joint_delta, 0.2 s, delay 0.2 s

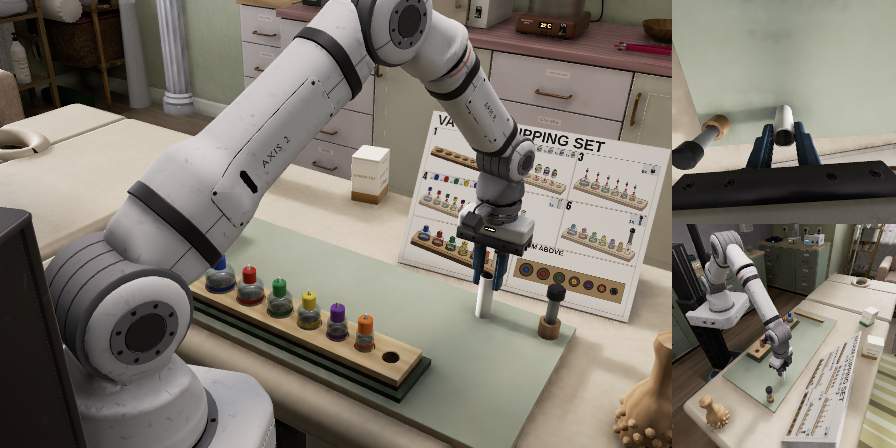R joints 37 50 86 0 44 -15, 553 -368 90, 0 0 -100, 36 93 0, 24. Torso joints 518. Base. Camera -394 -309 698, 86 18 -48, 21 -98 1

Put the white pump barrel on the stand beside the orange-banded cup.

R500422603500475500492
